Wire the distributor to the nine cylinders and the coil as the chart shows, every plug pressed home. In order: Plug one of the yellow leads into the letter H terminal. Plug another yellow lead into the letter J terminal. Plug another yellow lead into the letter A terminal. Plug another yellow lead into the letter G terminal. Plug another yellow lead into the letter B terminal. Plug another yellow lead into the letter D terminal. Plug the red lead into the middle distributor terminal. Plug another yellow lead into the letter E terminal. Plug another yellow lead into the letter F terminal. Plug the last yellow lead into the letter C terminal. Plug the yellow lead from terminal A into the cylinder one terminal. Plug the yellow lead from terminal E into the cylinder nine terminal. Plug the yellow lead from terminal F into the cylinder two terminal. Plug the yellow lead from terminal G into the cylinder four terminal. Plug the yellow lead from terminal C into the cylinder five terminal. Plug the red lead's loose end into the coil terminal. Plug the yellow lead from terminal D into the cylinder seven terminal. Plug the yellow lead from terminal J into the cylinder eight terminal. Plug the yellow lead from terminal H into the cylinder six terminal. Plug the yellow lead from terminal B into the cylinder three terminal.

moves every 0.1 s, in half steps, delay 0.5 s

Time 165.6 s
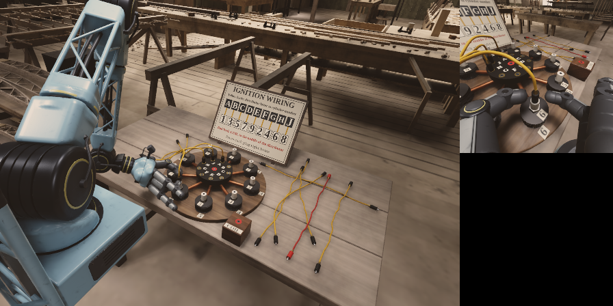C534 R463666445592539512513500401030t500472657i530618663m500525660r470621660e422527456

R506500500495500552500
R504500501493500551500i500505496
R503500500493498548500
R504498501495498544500i500503497
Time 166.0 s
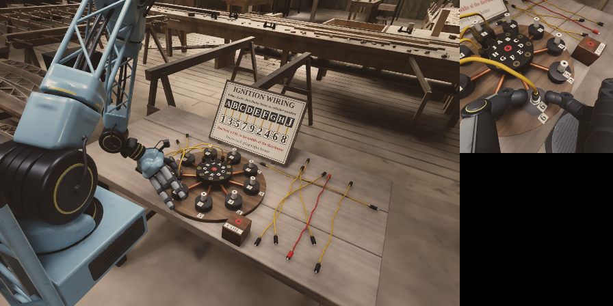C534 R463666445569572508512500401029t500473658i530622659m500525660r470621660e441506441

R504500501495500538500
R503500503497500534500
R503502503498500530500
R504502499497500525500
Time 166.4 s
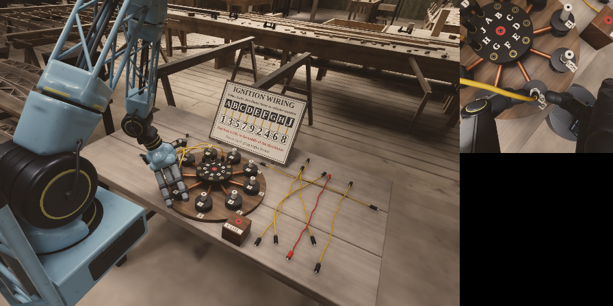C534 R463667445539592504512499401029t500473658i530623658m500525660r470621660e456493422

R501502499495500521500
R501502501497500517500
R500502500500500511500
hold
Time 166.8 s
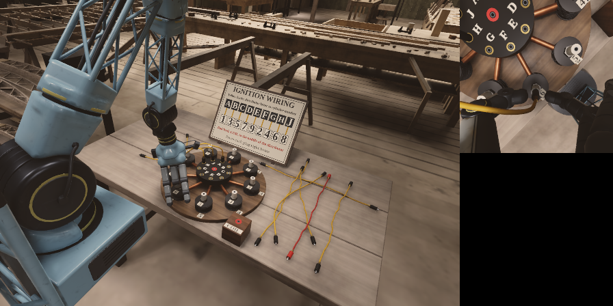C534 R462667445517599502513500401029t500473658i530625657m500525660r470621660e466488411

R500500500
hold
Rt500501500m500498500r500504497
R499498499t500505500m500495500
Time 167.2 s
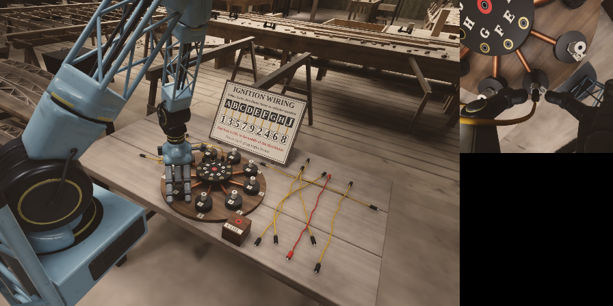C534 R463667445501600499513499401029t500473658i530625657m500525660r470621660e480491403

R497498500m500495500
R497498500m500495500
Rt500503500m500495500
Rt500503500m500495500
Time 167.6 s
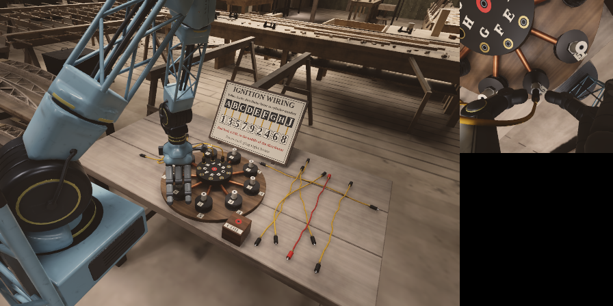C534 R463667445500600500513500401029t500473658i530625657m500525660r470621660e482492402

Rt500503500m500495500
Rt500504500m500495500
Rt500504500m500495500
Rt500502498i500499501m500495497r500499500
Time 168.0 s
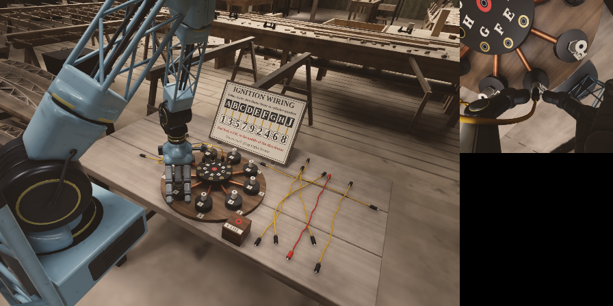C534 R462667445500600500513500401020t500477658i530625657m500520660r470624657e482492402

Rt500509495i500494505m500484491r500495504
Rt500515491i500493506m500475484r500493506
Rt500517490i500493506m500473482r500492506
Rt500517490i500492506r500492506
Ri500492506m500473482r500492506
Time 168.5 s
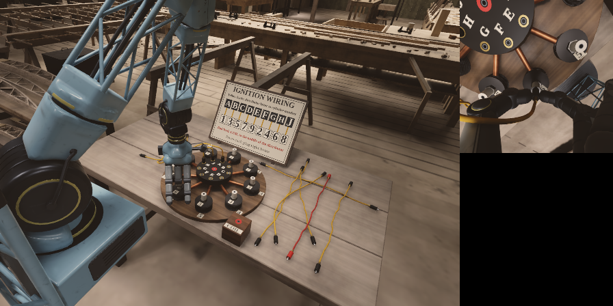C534 R462667445500600500513500401011t500480658i530625657m500515661r470625657e482492402

Ri500492506r500492505
Ri500492505r500492505
R500496500i500492505r500492505
R500492500i500492505r500492505
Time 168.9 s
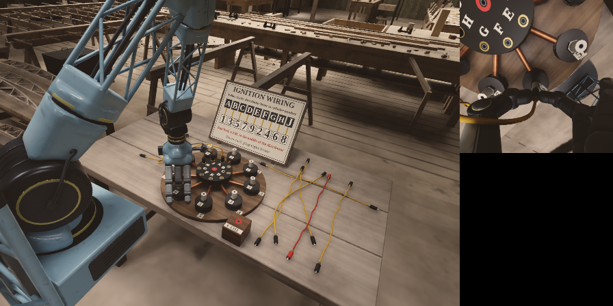C534 R462667445500600500513500401008t500482657i530618663m500513660r470617663e482492402

R500488500t500517490i500492505r500492505
R499484501m500472481r500491504
R500480500
R500474500
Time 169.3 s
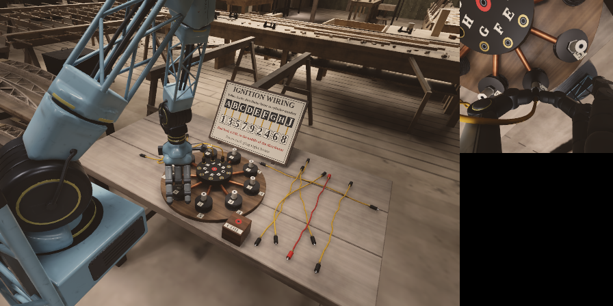C534 R462667445500600500513500401008t500482657i530608670m500513660r470607669e482492402

R500468500
R500462500
R501452501500492500500
R504448504500482500500
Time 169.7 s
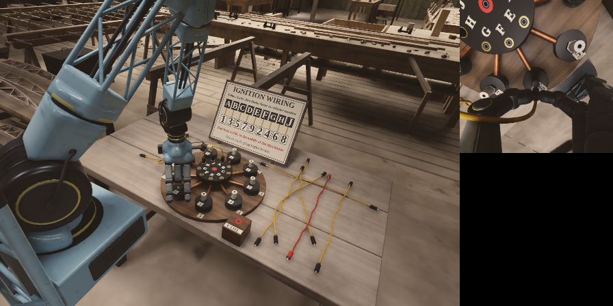C534 R462665445500600500513500401007t500483658i530600675m500513661r470597675e482491400

R507452510499468501500
R510456513499454501500
R512460516500442500500
R512464519500434500500
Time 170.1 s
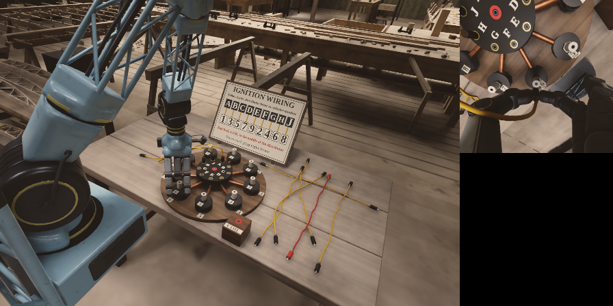C534 R462657445500600500514500401007t500483658i530599675m500513660r470595676e481487394

R512468521499430501500
R517472523499430501500
R515476522500428500500
R515480524500428500500
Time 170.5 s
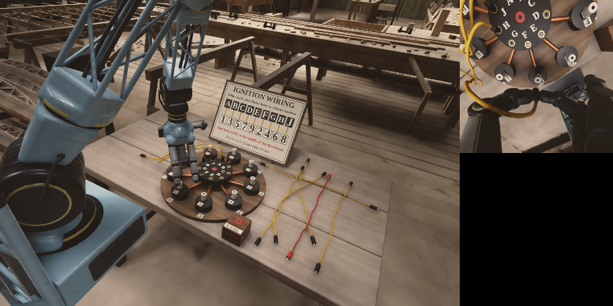C534 R464647448500600500540500408007t500483658i530599675m500513660r470595676e484484384

R515484524500428500500
R516486526500428500500e543534489
R514488523500428500500e541536494
R515490524500430500500e543540495
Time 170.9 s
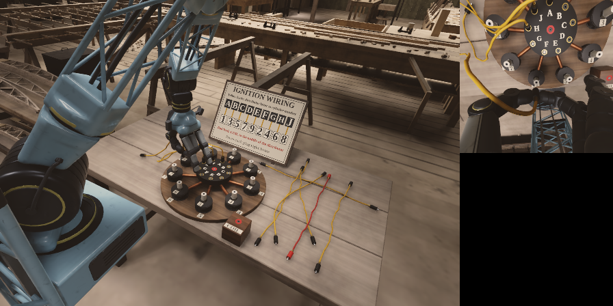C534 R467640452500600500580500440007t500483658i530599675m500513660r470595676e492488376

R515494524499428501500e542544498
R515496524499428501500e542546501
R514500523500428500500
R514504523500430500500
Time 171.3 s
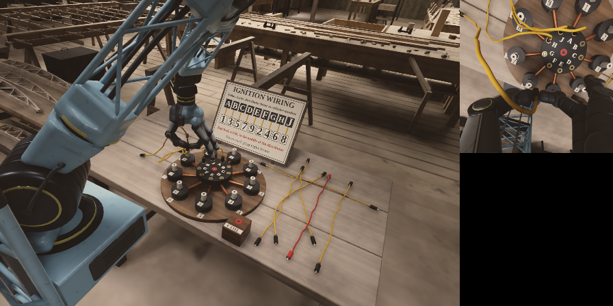C534 R470636457500600500600500491007t500483658i530599675m500513660r470595676e502495373

R514508523500430500500
R514512523500428500500
R512518521500428500500
R511524520501432499500
